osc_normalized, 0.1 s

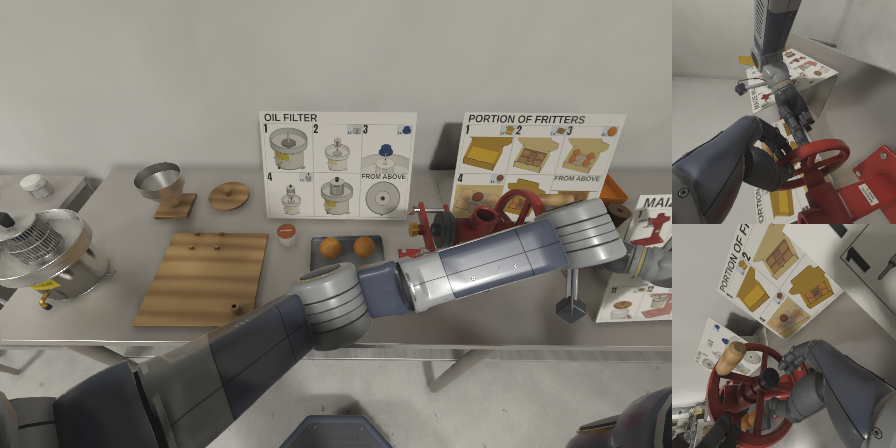R 483 -449 987, 14 99 -8, 84 -16 -53, 42, tips 14 18 124, 24 75 125, 6 76 125, -10 41 65, -21 40 59. L 442 -394 1056, 68 -1 -74, 1 100 0, 12, tips 14 -33 124, 22 -60 125, 5 -60 125, -10 -43 56, -22 -42 51. Base. Head 0 50. Camera 112 -4 1477, 64 0 -77, 0 -100 0

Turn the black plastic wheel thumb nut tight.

[-0.101, 0.000, -0.007, 0.000, 0.000, 0.000, 0.11, 0.000, 0.000, 0.000, 0.000, 0.000, 0.000, 0.000, 0.000, 0.000, 0.000, 0.000, 0.000, 0.000, 0.000, 0.000, 0.000, 0.000, 0.000, 0.000, 0.000, 0.000, 1.00, -0.006, 0.094, 0.038, 0.006, -0.050, 0.019, -0.006, -0.044, 0.025, 0.000, 0.000, 0.000, 0.000, 0.000, 0.000, 0.000, 0.000, 0.000, 0.000, 0.000]
